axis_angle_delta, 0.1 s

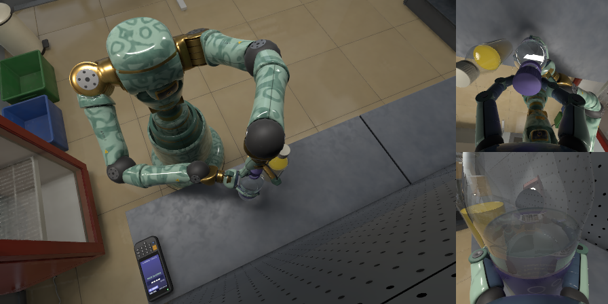R 515 159 110, 57 82 -2, 82 -57 0, 46, tips 0 -30 95, 0 27 97. L 505 140 227, 0 0 -100, 14 -99 0, 23, tips 0 13 93, 0 -22 95. Camera 635 19 750, -35 15 -92, 40 92 0

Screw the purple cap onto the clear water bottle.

right position: 0.0 0.0 0.1; rotation: -0.63 -0.77 -0.14 0.2; gripper: 3.0; thumb: 0.0 3.8 -1.4; index: 0.0 -5.0 -2.8
left position: 0.1 -0.1 0.0; rotation: 0.71 0.70 -0.09 0.2; gripper: 0.8; thumb: 0.0 -3.0 -2.1; index: 0.0 4.7 -5.0
